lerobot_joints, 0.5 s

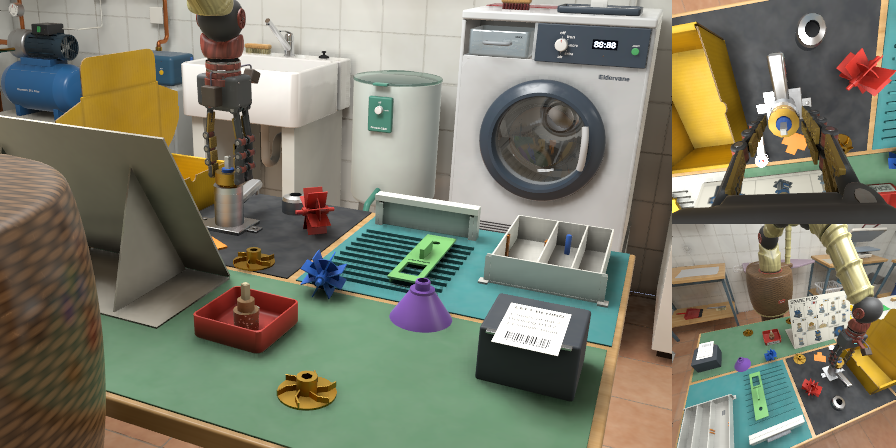R joints 3 58 19 51 0 50 -164, 811 -35 115, 2 -1 -100, -31 -95 0, 58. Torso joints 367. Base. Camera -450 -507 491, 92 19 -34, 21 -98 2
{"j1.pos": 2.5, "j2.pos": 58.4, "j3.pos": 19.1, "j4.pos": 50.5, "j5.pos": -0.4, "j6.pos": 50.5, "j7.pos": -164.2, "grip.pos": 44, "t1.pos": 367.2, "forward.pos": 0.0, "left.pos": 0.0, "turn_left.pos": 0.0}

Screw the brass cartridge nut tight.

{"j1.pos": 2.6, "j2.pos": 58.5, "j3.pos": 19.0, "j4.pos": 50.5, "j5.pos": -0.4, "j6.pos": 50.6, "j7.pos": -167.3, "grip.pos": 11, "t1.pos": 367.2, "forward.pos": 0.0, "left.pos": 0.1, "turn_left.pos": 0.0}
